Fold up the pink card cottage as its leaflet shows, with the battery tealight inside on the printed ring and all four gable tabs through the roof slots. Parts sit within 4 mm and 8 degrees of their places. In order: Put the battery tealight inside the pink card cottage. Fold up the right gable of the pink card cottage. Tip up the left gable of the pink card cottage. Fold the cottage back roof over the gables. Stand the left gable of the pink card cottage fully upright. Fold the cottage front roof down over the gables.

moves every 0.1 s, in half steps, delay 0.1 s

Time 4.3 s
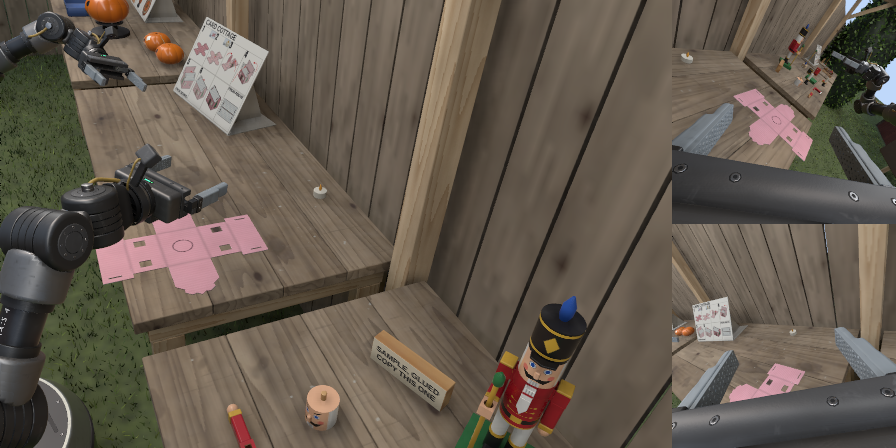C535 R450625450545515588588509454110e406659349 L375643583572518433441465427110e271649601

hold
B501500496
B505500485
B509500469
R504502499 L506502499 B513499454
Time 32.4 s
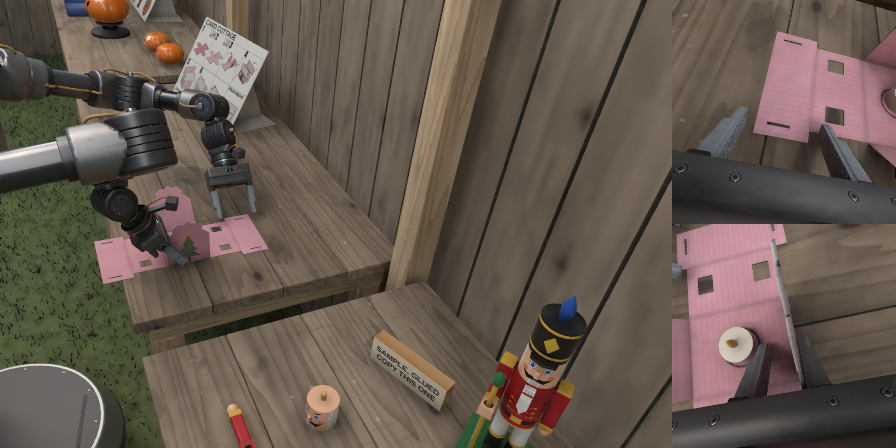C535 R429707493552581526545499411031e429610446 L454706537532571437410500456080e373654595

hold
L502506500
L502510500500498502477
L502510500
hold
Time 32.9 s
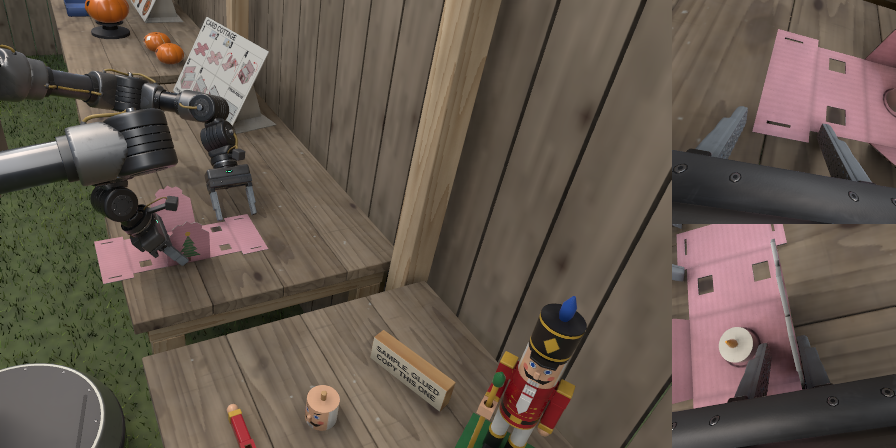C535 R429707493552581526545499411031e429610446 L454707537532571437411500455079e372654595

hold
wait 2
L500502500500502500492
L500496500503502495500
L500486500507502487500
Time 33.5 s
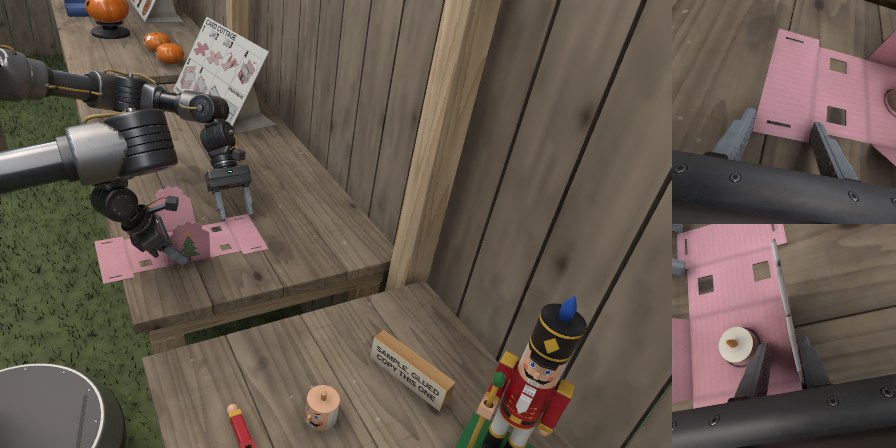C535 R429707493552581526545499411031e429610446 L454707537532571437411500455062e372655595

L498476498511502478500
L496472497514502472500
L493470496514502470500
L491470496514502470500
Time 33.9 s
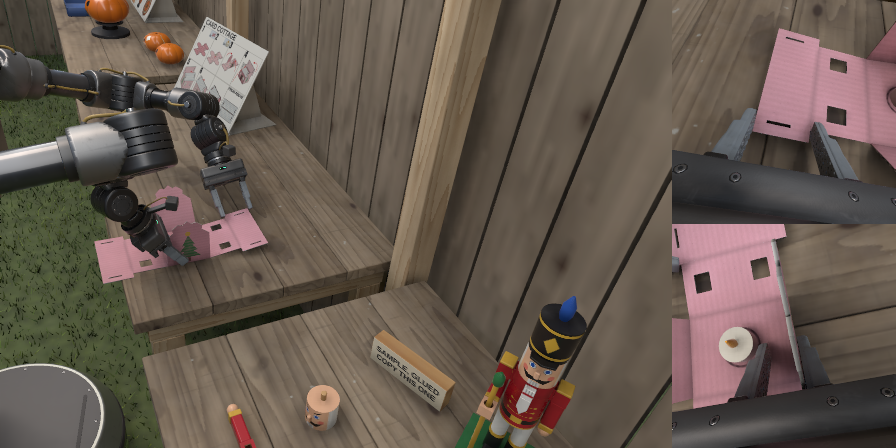C535 R429707493552581526545499411031e429610446 L453702537543570443412518456062e367655599

L489470494514502470500
L487470493515502468500
L485472491516502469500
L485474491514502470500
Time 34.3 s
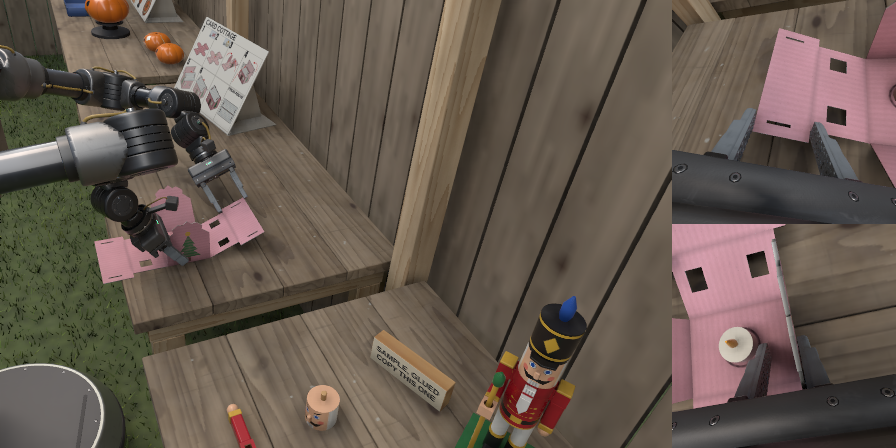C535 R429707493552581526545499411031e429610446 L451696536559564451420543459062e359657604

L485478491513502474500
L489484494510502482500
L500498500500502498500
L509514504493502515500
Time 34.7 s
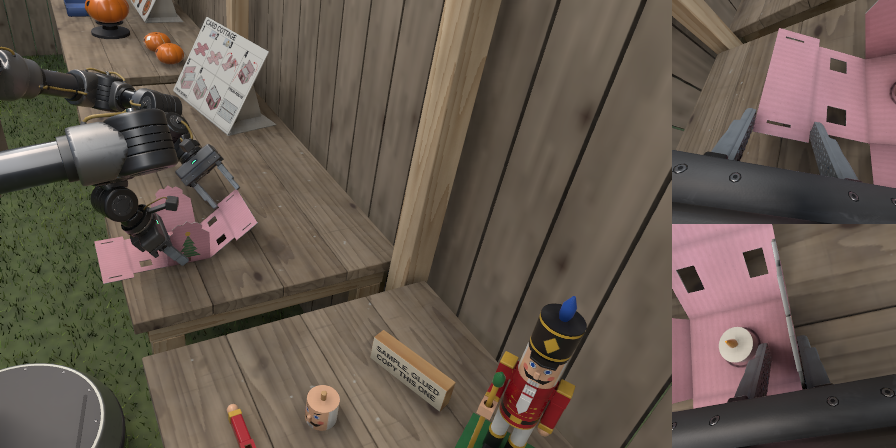C535 R429707493552581526545499411031e429610446 L448690534571555457430562464062e352659606

L517524507487502524500
L517528507486502528500
L515526507488500528500
L511520504489500524518
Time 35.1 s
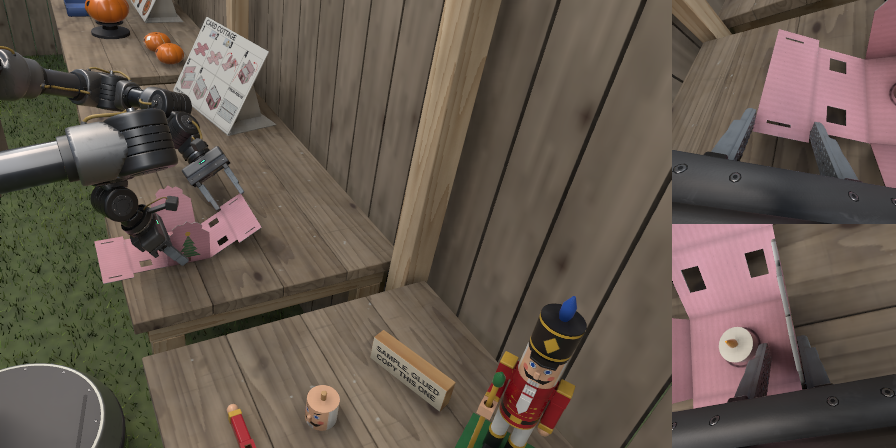C535 R429707493552581526545499411031e429610446 L450694535562561452422548460062e357658605

L505512503495500513500
hold
L502502500
L504502501498500502506
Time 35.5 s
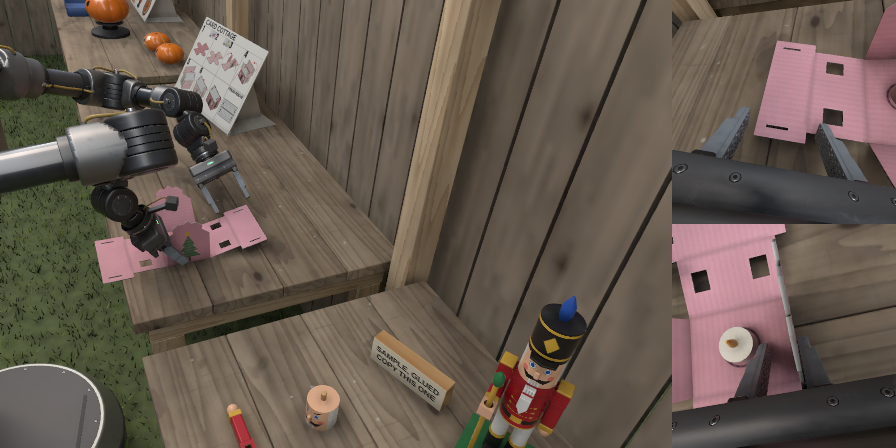C535 R429707493552581526545499411031e429610446 L451697536555566449417537458080e360656603

L501506504493500507500
L498512508485502513507
L498516508480502518500
L498516508477502522507
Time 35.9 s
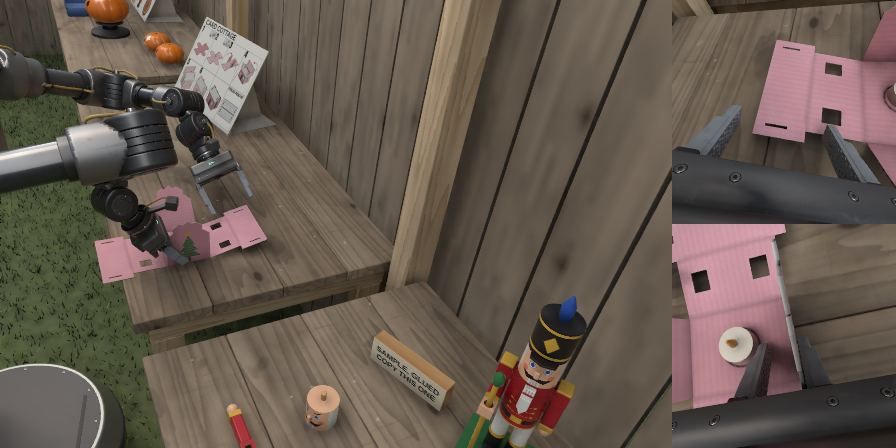C535 R429707493552581526545499411031e429610446 L451698536552565445415531457093e361656603

L498514510477502522500
L496516509477502522505
L496520507480502518500
L495522503485502515500
